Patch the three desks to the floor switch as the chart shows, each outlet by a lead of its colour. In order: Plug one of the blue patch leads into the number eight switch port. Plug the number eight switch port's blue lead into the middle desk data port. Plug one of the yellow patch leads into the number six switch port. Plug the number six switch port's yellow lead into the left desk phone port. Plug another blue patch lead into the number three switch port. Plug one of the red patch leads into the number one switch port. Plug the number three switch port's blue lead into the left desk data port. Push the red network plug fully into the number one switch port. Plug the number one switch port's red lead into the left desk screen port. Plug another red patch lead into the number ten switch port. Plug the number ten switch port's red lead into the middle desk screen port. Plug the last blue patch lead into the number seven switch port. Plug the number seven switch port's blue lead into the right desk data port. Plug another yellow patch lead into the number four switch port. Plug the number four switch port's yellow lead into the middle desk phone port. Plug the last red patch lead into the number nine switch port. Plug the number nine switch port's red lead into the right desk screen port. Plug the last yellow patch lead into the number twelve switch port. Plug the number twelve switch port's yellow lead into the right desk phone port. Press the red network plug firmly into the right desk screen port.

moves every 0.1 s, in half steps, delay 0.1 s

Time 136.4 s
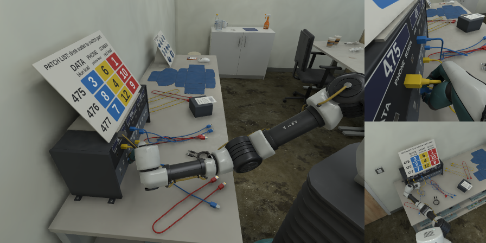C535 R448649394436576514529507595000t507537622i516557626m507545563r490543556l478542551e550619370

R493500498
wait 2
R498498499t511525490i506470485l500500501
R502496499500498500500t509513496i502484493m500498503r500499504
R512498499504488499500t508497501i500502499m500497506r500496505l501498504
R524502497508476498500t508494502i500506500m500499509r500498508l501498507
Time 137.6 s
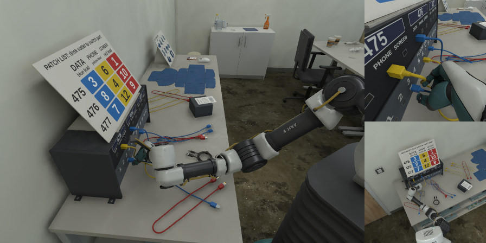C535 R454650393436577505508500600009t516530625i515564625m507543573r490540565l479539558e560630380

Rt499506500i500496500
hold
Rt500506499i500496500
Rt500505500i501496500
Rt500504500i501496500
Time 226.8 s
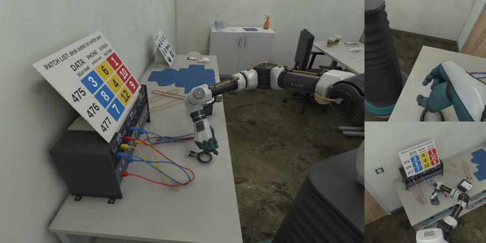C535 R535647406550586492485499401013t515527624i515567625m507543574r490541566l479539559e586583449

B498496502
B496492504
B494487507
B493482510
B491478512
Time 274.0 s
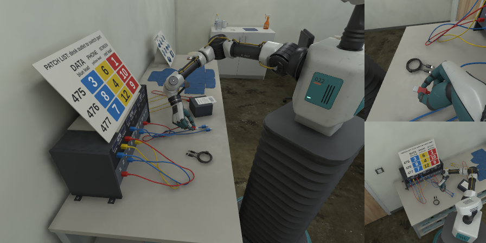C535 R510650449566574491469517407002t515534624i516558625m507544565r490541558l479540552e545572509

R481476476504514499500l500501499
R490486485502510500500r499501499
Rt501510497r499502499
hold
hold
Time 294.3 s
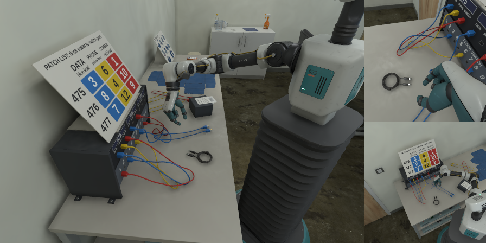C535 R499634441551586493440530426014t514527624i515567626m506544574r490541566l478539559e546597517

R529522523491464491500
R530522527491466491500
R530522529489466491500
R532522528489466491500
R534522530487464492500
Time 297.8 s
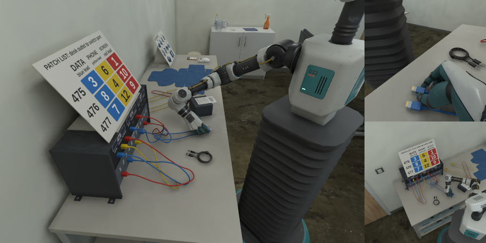C535 R531667465561577519531499405004t517532625i516558627m506544574r490541566l478539559e557611517

R502498500t500519493i503481492m500500497r500500497l501500497
R502488498t501525490i505476489m500500497
R502468498m500500497r500500497l501501497
R498448496500502500500t501518494i503483493m500500497r500500497
R480436488502514500500t500511497i502489496m500500497l501501498
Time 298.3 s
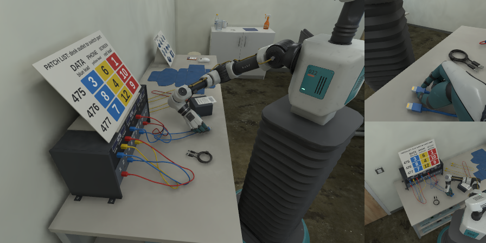C535 R531664465561577519531499405002t516534624i516557626m506544571r490541562l479540556e556609518

R459432477502528502500m500500497r500500497l500500498
R444436471502538502500m500500497l500500498
R441440467502542502500m500500497r500501497l500500498
R441446465502540500500t501514496i502488496m500500497l500501498
R441448465502540500500t501512496i502489496m500500497r500501498
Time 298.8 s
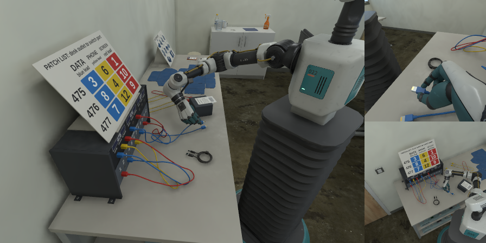C535 R519648458564577503504501400003t516533625i516557626m506544566r490541558l479540553e550595522

R443450463502540500500r500501498l500501499
R443450463502540502500i502488496m500501498l500501499
R443450463502540502500r500501499
R443450463502540500500r499501499
R443450463502540500500t501513496i502487495
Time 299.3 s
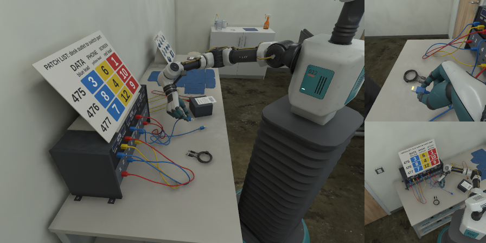C535 R503636448561577483469503405003t516533624i516557626m506545563r490542556l478542551e547589522

R445450463502540500500t501511497i502488496
R445448465502540500500
R447448464502540500500
R449450464502540502500
R451452466502540502500t501513496i502487495
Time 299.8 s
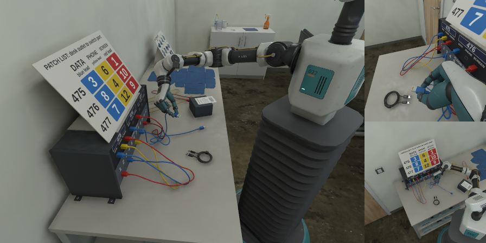C535 R488623439552577464438505421003t516533624i517557626m506545563r489543556l478542551e545588520

R453454466502540500500t501516495i502485494
R457460465502540500500t501512497i501489496
R462464467502540500500t501514495i501487495
R464468468502542502500t502517495i503484494
R468472470500542502500t501515495i502486495
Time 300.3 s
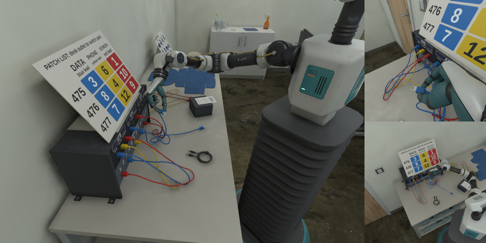C535 R476613430537578450415506448003t517533624i516557626m506545563r489543556l478542551e543594514

R474476471500540502500t501513496i502487495
R479480474502540502500t501511497i502488496
R481482478502540502500
R484486482500540502500t501513496i502487495
R488492483500540502500t500512496i501488496
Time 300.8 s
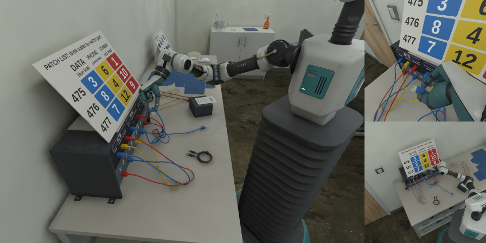C535 R468609423516579441402506481003t517533625i516557626m506545563r489543556l478542551e542606504

R492496487500540504500t500514495i502486495
R497498490500540504500t500513496i502487496
R499500494500540504500t501515495i503484494
R501502496500540502500t501517494i503482493
R504508500500540502500t502519493i504480491
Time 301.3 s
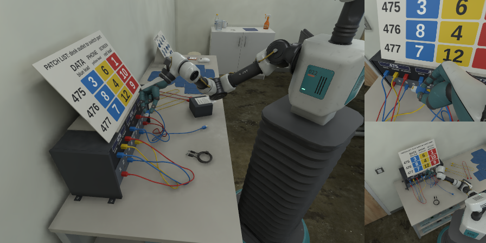C535 R466609421492579439401503517002t517534624i516557626m506545563r489543556l478542551e544619489

R506512501500540502500t502522492i504478490
R509514505500540502500t502524491i503476489
R511516507498540502500
R513518508499540504500t504524491
R515522508500540502500t504524490
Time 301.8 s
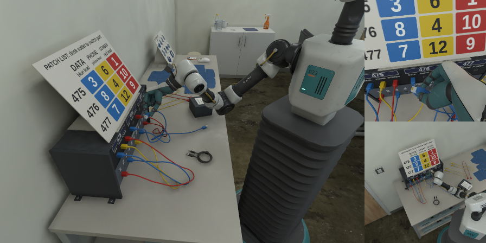C535 R466613422470578445413502550002t516534624i517557626m506545563r489543556l478542551e550630472

R515524510500540502500
R517526510500540502500
R519528510500540502500
R519530510500540502500t502521492i503478490
R521532507500540500500t501514495i502485494r500501500
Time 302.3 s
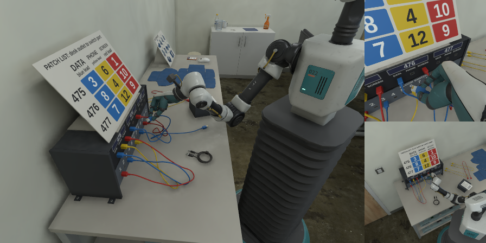C535 R469620426451577458436502577002t517534624i517557626m506545563r489543556l478542551e560637457

R521534507500540500500t501510497i500488496
R521536505500540500500
R521538503500540502500t501511497
R522538501500540502500i502488496
R524538499502540500500
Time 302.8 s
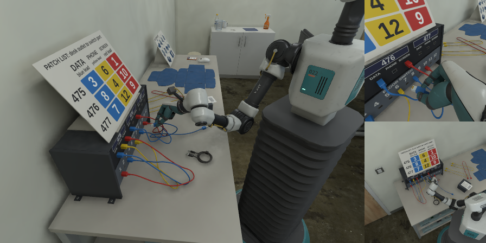C535 R473630428439576478467502594003t518533624i516557626m506545563r490543556l478542551e568639446

R526538497502540500500
R525538493502540500500
R519540492502538500500
R507544491502536500500
R467548496
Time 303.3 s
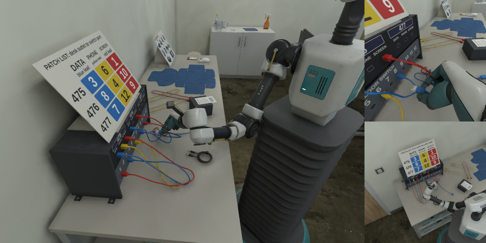C535 R478641427436577501502500600003t518533624i516557626m506545563r490543556l478542551e572638437

R428544503
R416530508t500513496i502487495
R430514507t501515495i503485494
R450500504t499518494i503482493
R468494502t500520493i504480492
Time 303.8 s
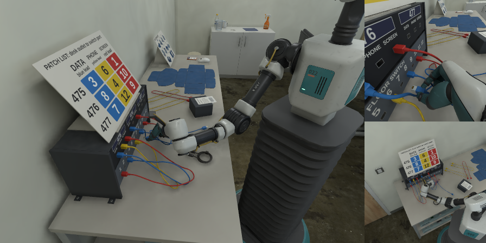C535 R462650429436577505508499600003t518533624i516557626m506545563r490543556l478542551e560632436

R486494502t499518494i503482493
Rt499512497i499488496
hold
Ri501487495
Rt502513496i502486495
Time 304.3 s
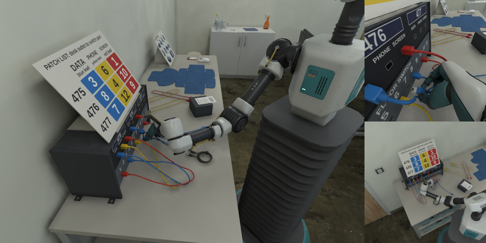C535 R459650429436577505507500600003t514533625i516557626m506545563r490543556l478542551e557629436

hold
hold
R504496500
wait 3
R496492502498506500500
R488488503494512499500
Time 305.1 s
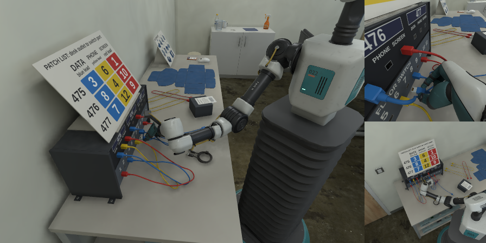C535 R459650429436577505507500600003t514533625i516557626m506545563r490543556l478542551e557629436

R486488504492516499500
R490492501494514499500
R494494501496510499500
R494494501
R494494501
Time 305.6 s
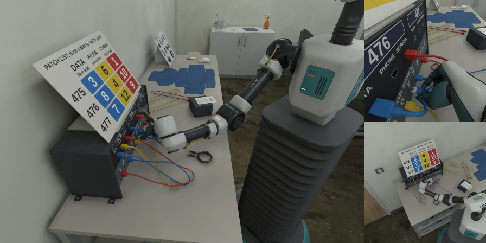C535 R456649430438578508518504598003t514533625i516557626m506545563r490543556l478542551e552624434

R494496501
Rt503514496i503485495
Rt503517495i503483494
Rt503519494i503480492
Rt504521493i504478491
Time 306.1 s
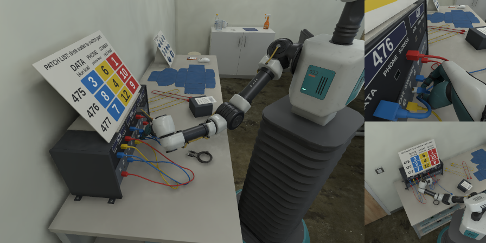C535 R455648430438578508519505598002t513534624i516557626m506545563r490543556l478542551e551623434

Rt505524491i505476489
Rt505526490i505473488
hold
R504496500
R510496499
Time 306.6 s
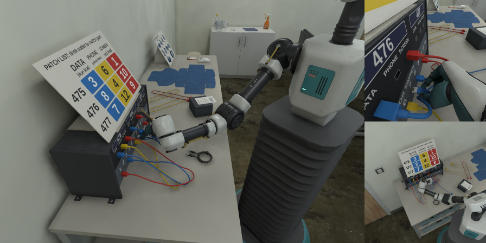C535 R455648430438578508519505598002t513534624i516557626m506545563r490543556l478542551e551623434

R512496499
R514496498t504523492i503477490
Rt503516495i502484494
Rt503513496i501486495
hold
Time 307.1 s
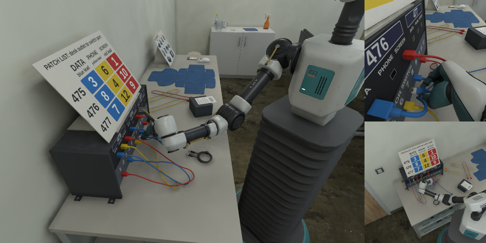C535 R457648429438578508519505598002t513534625i518556626m506545563r490543556l478542551e553625434

Rt503514496
hold
hold
R498496502
R496496502498500500500
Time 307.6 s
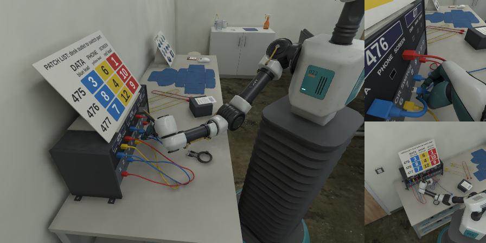C535 R457648429438578508519505598003t514533625i516557626m506545563r490543556l478542551e553625434

R494496503
R494498501
R492498501
R494496501
hold
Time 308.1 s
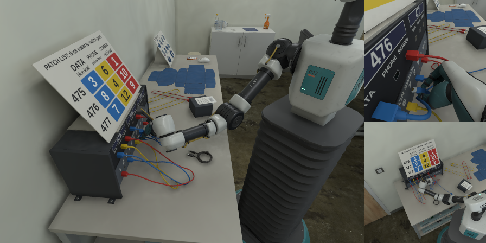C535 R455649430438578507519506598003t514533625i516557626m506545563r490543556l478542551e551623434

hold
Rt503517495i503483494
R498496500t503519494i503481493
R494498497500504500500t504524491i505475489
R487498496500508500500t505528488i506471486
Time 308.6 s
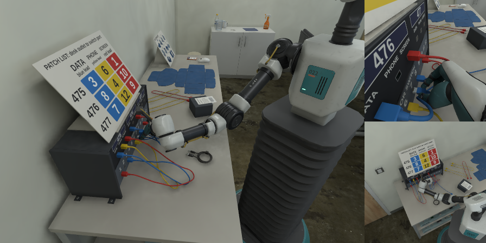C535 R454649430438578507519506598002t513533625i516557626m506545563r490543556l478542551e551623434

R481498496500510500500t506532486i507468483
R479498497500508500500t506534484i507465481
R477500497t507537482i508462478
R477500497500502502500
R479500497
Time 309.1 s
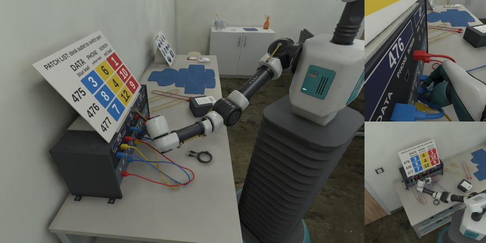C535 R451649430439578512525505597000t511536624i516557627m506545563r490543556l478542551e546616431

R481502496
R482500498
R486500500
R492500501498496500500
R498500502
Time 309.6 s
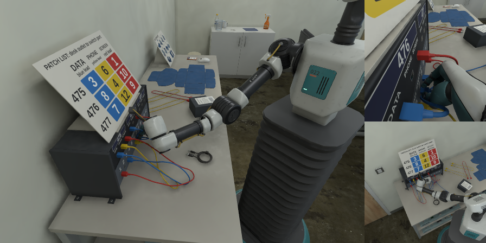C535 R450648429439578512526505596000t507539622i515559627m506545563r490543556l478542551e544613430

R498500502500496502500
hold
hold
Ri508459477
R500498500t511529487i507464481m500499501r500499501l500500501
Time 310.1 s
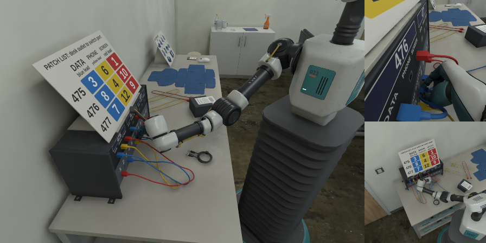C535 R450648429439578511524506597000t507538623i516559627m506545563r490543556l478542551e546616431

R502494500t509513495i503482492m500500502r500498504l500500503
R504494500t507495501i500502498m500497507r500498507l501497506
R506492497t507490501i499508498m500499506r500498508l501498505
R514486496t507489501i499509499
R525480493t507490501i499508500m500500502l500500502
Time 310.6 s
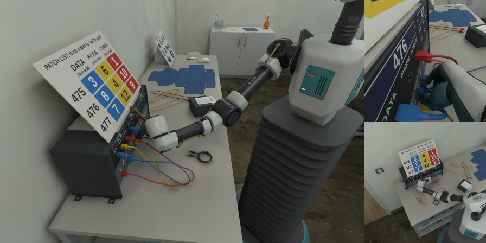C535 R451648429439578511524506597006t511532623i516563625m507543569r490540564l478540557e546617431

R543470491500502502500t506492501i500503500m500500502r500500502
R559462487500502500500i500499500m500500502r500500501l500500502
R571454485503494494500m500500502
R573454485510484485500m500500502
R561464488515478478500t499501500m500500502l501499501
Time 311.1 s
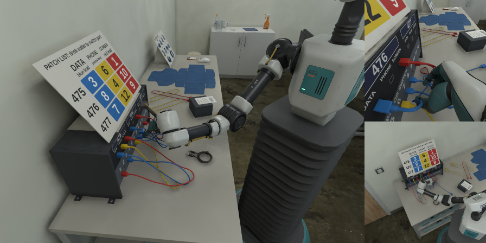C535 R463640427440579510521504598017t518523624i515567625m507543572r490540566l478540559e553624431

R543476493517478476500t497503500
R528486495513480478500t497504500
R518490496512484482500
R514492498508488487500
R510494499505492491500
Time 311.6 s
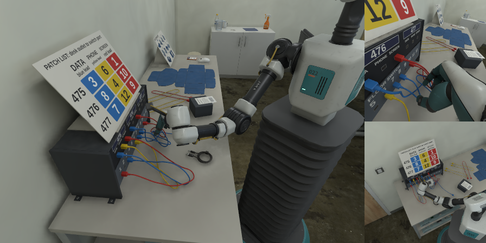C535 R472636425454588511503489599013t515527624i515567625m507543573r490540566l479539560e558627430

hold
R504496500
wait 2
B501501497
B502505489
B505512478
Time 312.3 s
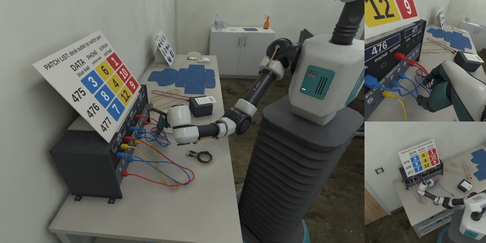C535 R473636425456589511501488599013t515527624i515567625m507543573r490540566l479539560e559627430

B507518465
B510523454
B513528445
R502496500 B515532437
B516535430
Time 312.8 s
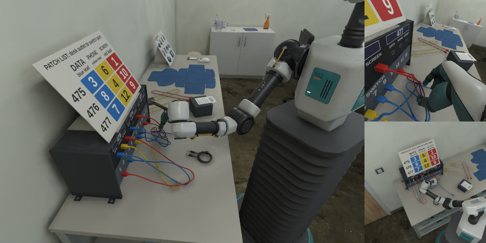C535 R477636437458589517515488598013t515527624i515567625m507543573r490540566l479539560e562627429

B517536426
B518538423
B519539420
B518538423
B517536427
